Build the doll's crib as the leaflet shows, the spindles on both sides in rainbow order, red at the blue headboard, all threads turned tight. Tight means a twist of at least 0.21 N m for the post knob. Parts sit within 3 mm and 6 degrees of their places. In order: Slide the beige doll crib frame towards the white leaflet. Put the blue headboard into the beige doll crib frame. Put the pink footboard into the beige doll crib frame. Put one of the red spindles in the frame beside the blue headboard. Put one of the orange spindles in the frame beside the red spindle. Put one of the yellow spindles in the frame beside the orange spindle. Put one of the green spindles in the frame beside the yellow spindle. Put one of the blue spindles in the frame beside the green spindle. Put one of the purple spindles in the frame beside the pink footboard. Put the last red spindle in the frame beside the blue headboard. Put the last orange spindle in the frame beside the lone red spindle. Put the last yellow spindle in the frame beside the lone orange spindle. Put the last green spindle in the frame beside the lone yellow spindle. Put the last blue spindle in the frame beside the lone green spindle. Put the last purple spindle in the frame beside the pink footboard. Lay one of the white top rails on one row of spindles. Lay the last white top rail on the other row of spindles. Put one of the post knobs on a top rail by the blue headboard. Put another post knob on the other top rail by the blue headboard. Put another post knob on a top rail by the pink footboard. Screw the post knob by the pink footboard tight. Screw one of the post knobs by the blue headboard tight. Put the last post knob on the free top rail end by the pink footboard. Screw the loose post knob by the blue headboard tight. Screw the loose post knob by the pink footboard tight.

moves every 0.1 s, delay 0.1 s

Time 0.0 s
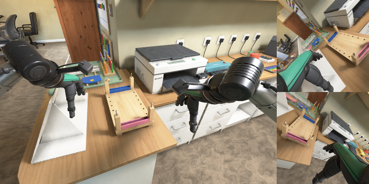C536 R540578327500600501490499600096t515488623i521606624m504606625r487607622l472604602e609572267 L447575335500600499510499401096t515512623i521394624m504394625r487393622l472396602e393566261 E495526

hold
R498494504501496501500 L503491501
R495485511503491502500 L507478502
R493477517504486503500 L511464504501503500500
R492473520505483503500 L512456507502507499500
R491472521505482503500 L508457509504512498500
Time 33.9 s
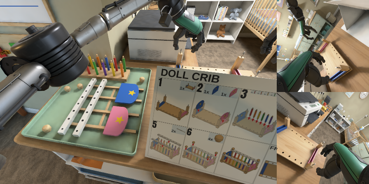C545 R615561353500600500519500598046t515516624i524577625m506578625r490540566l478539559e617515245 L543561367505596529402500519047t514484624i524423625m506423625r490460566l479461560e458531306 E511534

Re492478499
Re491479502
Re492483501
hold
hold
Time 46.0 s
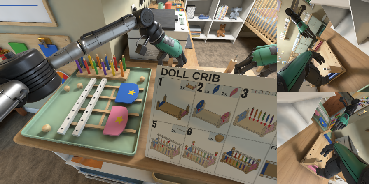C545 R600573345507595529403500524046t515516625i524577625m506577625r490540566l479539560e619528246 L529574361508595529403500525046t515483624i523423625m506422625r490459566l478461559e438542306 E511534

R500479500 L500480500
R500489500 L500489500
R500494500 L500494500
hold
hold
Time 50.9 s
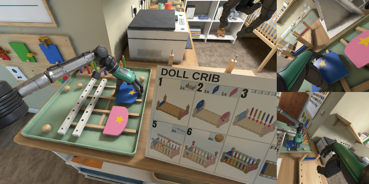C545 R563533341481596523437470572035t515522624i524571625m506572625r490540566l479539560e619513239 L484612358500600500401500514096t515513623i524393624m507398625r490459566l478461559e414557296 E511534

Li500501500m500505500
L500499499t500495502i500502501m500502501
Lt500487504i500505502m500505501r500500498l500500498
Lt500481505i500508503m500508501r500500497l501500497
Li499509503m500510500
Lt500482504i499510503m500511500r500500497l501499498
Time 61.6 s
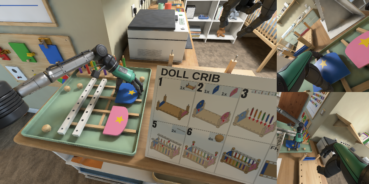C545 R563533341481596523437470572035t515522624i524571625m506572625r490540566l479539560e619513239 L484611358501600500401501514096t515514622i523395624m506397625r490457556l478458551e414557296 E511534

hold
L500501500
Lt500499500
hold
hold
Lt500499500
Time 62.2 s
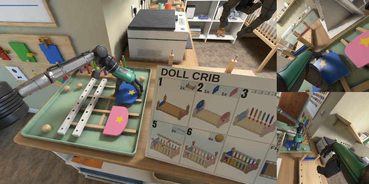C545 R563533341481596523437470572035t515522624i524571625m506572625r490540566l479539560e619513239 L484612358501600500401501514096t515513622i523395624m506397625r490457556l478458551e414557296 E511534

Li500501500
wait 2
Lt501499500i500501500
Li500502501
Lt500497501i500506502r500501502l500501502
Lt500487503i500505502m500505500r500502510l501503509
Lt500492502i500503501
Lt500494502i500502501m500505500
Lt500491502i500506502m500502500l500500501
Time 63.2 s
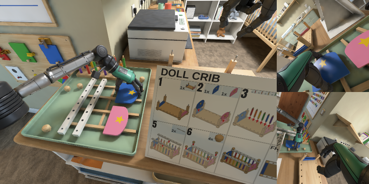C545 R563533341481596523437470572035t515522624i524571625m506572625r490540566l479539560e619513239 L484612358501600500401501514096t515510623i524395625m506399625r490460565l479461559e414557296 E511534

Lt500483503i500510503m500505501r500500498l500499498
Lt501476503i499513503m500508500r500500497l501500497
Lt501476503i499514503m500509500r500500497l501499497
Lr500500497l501499497
Lr500500497
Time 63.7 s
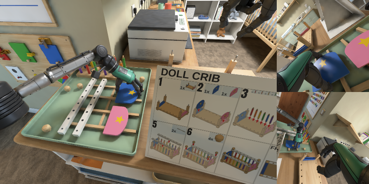C545 R563533341481596523437470572035t515522624i524571625m506572625r490540566l479539560e619513239 L484612358501600500401501514096t515509623i524396625m506399625r490459563l479461557e414557296 E511534

Lr500500497l500500498
hold
Lr500499497l500500498
hold
Ll500499498
Lr499499498
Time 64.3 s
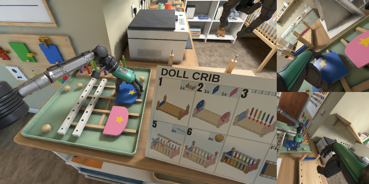C545 R563533341481596523437470572035t515522624i524571625m506572625r490540566l479539560e619513239 L484612358501600500401501514096t515509623i524396625m506399625r490458557l478459552e414557296 E511534

hold
hold
L500496500m500509501r500499499l500499499
L500492500
L500489500
L500489500
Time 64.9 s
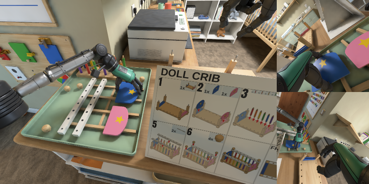C545 R563533341481596523437470572035t515522624i524571625m506572625r490540566l479539560e619513239 L484609358501600500401501514096t515509623i524396625m506400626r490457556l478458551e414556296 E511534

L500490500
L500492500
hold
L500498499
hold
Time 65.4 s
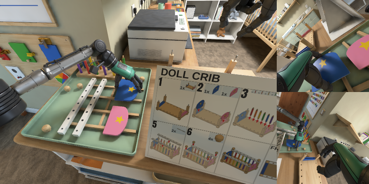C545 R563533341481596523437470572035t515522624i524571625m506572625r490540566l479539560e619513239 L484606358501600500401501514096t515509623i524396625m506400626r490457556l478458551e414556296 E511534

L500499500
L500499500
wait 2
R492495502503495502500 L500487500
R483490505506490503500 L500473500
R477487507508487504500 L502457501500499499500e497483503
R476487507509486505500 L503451501499499497500e498482503
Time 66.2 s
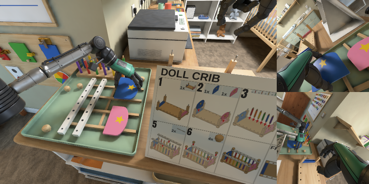C545 R558531343477594526432465565035t515522624i524571625m506572625r490540566l479539560e618514242 L484599358501600500401501514096t515509623i524396625m506400626r490457556l478458551e413552297 E511534

R476486507510485506500 L507446502499499492500e499484503
R475487507510485506500 L511448503498498488500e501489503
R475487508509485506500 L514452505498497485500
R475487508509485505500 L516456506498497483500
R475486508509485505500e487512524 L517459506498497482500
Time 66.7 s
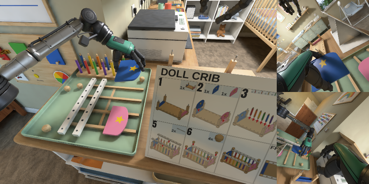C545 R544523347459585532422449536035t515522624i524571625m506572625r490540566l479539560e614518251 L490572360522598498403522509096t515509623i524396625m506400626r490457556l478458551e413547298 E511534

R475486508509485505500e485515525 L517460506498496482500
R475487508509485506500e482518528 L518460506498496482500t502478503i498514503m500509500
R476487508509486506500e480517527 L517460506498496482500
R477488508509486505500e477516527 L517461506498497482500
R478488507508487504500e475512526 L517461506498497482500
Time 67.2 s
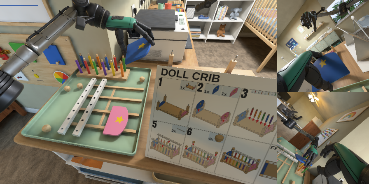C545 R532517351445577533421439510035t515522624i524571625m506572625r490540566l479539560e604526265 L499554363548588497412548503096t516509623i523396625m506400626r490457556l478458551e416547300 E511534

R483492506506490503500e479509519 L517462505498497482500
R489494504504494503500e485506513 L517463505498496483500
R495496501e492504508 L515467504499497485500
R498498500e496505504 L513473503499497487500
R500499500500500500500 L509482502499498491500t500477503i499513503
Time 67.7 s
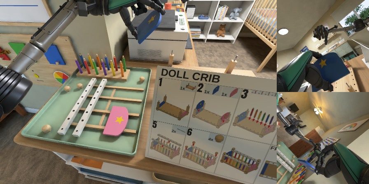C545 R526514353438572531423436495035t515522624i524571625m506572625r490540566l479539560e597530271 L509535366571571498429571497096t516509623i523397625m506400625r490457556l478458551e421549301 E511534

L505487502499499494500
L503493501
hold
hold
R500500499
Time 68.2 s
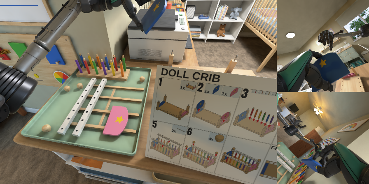C545 R526513353438572531423436495035t515522624i524571625m506572625r490540566l479539560e597529271 L511530366576565498435575495096t516509623i523396625m506400625r490457556l478458551e422549302 E511534

Lt499478503
hold
hold
R493505505
R485512510501500500500
R479519514
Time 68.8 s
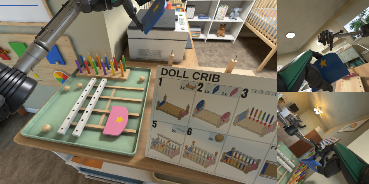C545 R523515355438572531423436495035t515522624i524571625m506572625r490540566l479539560e595530273 L511530366576565498434575495096t514509623i523397625m506400625r490457556l478458551e422549302 E511534

R478522514
R480521511
R484518508
R489512505 Lt502478503
R492508503
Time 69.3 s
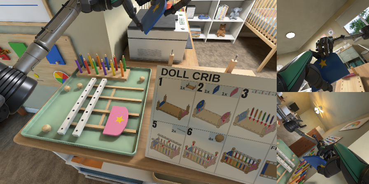C545 R514525360438572531423436495035t515522624i524571625m506572625r490540566l479539560e589535277 L511530366576565498434575495096t514509623i523397625m506400625r490457556l478458551e422549302 E511534

R496504502
Rr500501501
hold
hold
Rt500504500i500496500m500496500r500500501
hold
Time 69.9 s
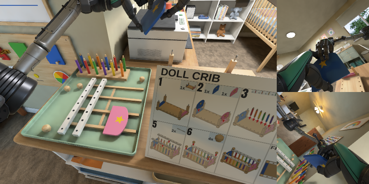C545 R513526361438571532424436495033t515523624i524570625m506571625r490540565l479539559e589535277 L511531367576565498435575495096t515510623i522397625m506401626r490457556l478458551e422549302 E511534

Rt500504500i500496500m500496500
Rt500503500i500496500m500496500
Rt499503500i500496500m500496500
Rt499503500i500495500m500496500
Rt500504500i500495500m500496500
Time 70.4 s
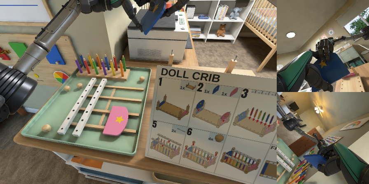C545 R513526361438571532424436495019t515529624i524562625m506563625r490540565l479539559e589535277 L511531367576565498435575495096t515510623i522397625m506401626r490457556l478458551e422549302 E511534

Rt500504500i500495500m500496500
Rt500504500i500495500m500495500
Rt500504500i500495500m500495500 Lt500477503i501512503m501507500
Rt500504500i500495500m500495500
Rt500499500i500495500m500495500
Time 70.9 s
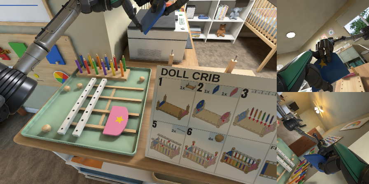C545 R513526361438571532424436495008t515533624i524555626m506557625r490540565l479539559e589535277 L511531367576565498435575494096t514510623i523397625m506401625r490457556l478458551e422549302 E511534

Ri500495500m500495500
Rt500501500i499497500m500498500
Rt501510498i499498499m500499499r500501500l500501499
Rt502517495i498496497m499497497r500500497l501501498
Rt502519493i498493496m499494496r500500497l501501497
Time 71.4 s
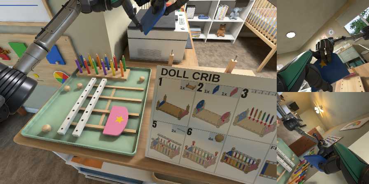C545 R513526361438571532423436495004t515535624i524553625m506553624r490541564l479540558e589535277 L511531367576565498434575494096t514510623i523397625m506401625r490457556l478458551e422549302 E511534

Rt502517494i498492496r500500497
Ri498490497m500493497r500500497l500500498 L501497498501500499500
Rt501516495l500500498
Rr500500497l500500498
Rt501517494i498492496l500501498 Lt503477503m500507500
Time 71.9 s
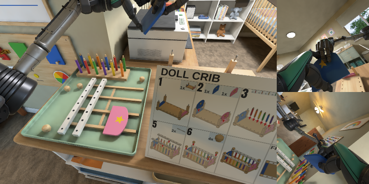C545 R513526361438571532423436494003t515534624i524552626m507552624r490541561l479540555e589535277 L511531367576565498435576494096t514510623i523397625m506401625r490457556l478458551e422549302 E511534

hold
Rt501518494r500501497l500501498 Lt502483503i500509502m500506500
Lt500494501i500503501m500502500
Lt499500500i500499500m500499500
Rm499494497r500501498l500501498 Lt499501500i500499500m500499500
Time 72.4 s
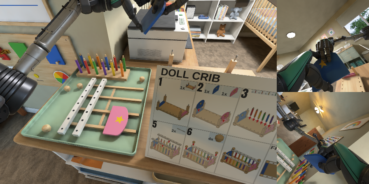C545 R513526361438571532423436494003t515535624i524553625m507552624r490542558l478541552e589535277 L511531366576565498435576494096t515512623i523395625m506399625r490457556l478458551e422549302 E511534

Lt499502500i501499500m500498500
Lt499501500i501498499m500497500
L500498499t500501500m500495500r500501501l500501501
R500500500 Lt500499501i502497499r500501502
Lt501496502i502495499r500502506l501502505
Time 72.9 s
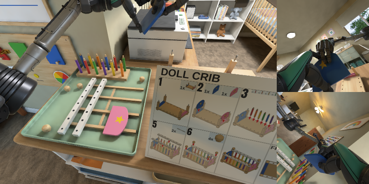C545 R513526361438572532423436495003t515535624i524553625m506553625r490543557l478542551e589535277 L511531366576565498435576495096t514516621i522397625m506395626r490458557l478459552e422549302 E511534

Lt501495502i503495498r500501505l501501503
L497496499i503495498l501501505
L485484499t500496501i503494498r500500502l500501504
L470473499r500500502l500501504
L460470500t500499500i503494498r500500502e485484497
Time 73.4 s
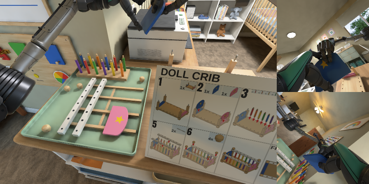C545 R513525361438571532423436494003t515535624i524553625m506553625r490543557l478542551e589535277 L505526367576565498435576494096t515510623i522396625m506394626r490459563l478461559e420547301 E511534

R500502501499500498500 L459479501t500501500i504494498r500500502e486486497
R501503503499501493500 L464490505t500502500i500501500r500500502
R504508506499503486500t500516494r500500499e496481501 L471497505i499503501r500500502
R505512507499504482500e494478502 L481499504i498503501
R506513508499504482500e492479502 L488499502
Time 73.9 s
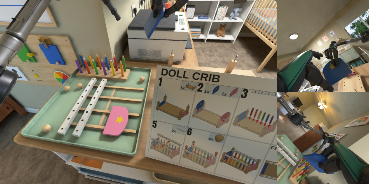C545 R515531364454582533412452499003t515535624i524553625m506553625r490543556l478542551e587530278 L489521369576565498435576495096t515512623i524394624m506394626r490459566l478461560e415543300 E511534

R506513508498504482500 L494499500
R507513509498505481500 L497500500
R505513508499505481500
R505514508499505481500
R505513508499504482500
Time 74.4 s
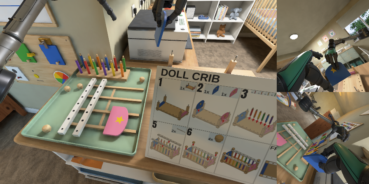C545 R519538368482593533403478506003t514535624i524553625m506554625r490543556l478542551e580521279 L487521369576565498435576495096t515512623i524394624m506394626r490459566l478461560e415543300 E511534

R505513509498504482500
R505514509498505481500
R505514509499505481500
R505515508499504481500
R505515508499504481500
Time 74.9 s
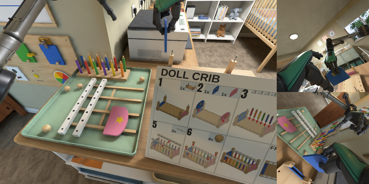C545 R523545372514594530402510514003t514535624i524553625m506554625r490543556l478542551e568517282 L487521369576565498435576495096t515512623i524394624m506394626r490459566l478461560e415543300 E511534

R505517509499505481500
R505519509499505482500
R503524506499503486500
R502527504500502491500
R502522502500501496500
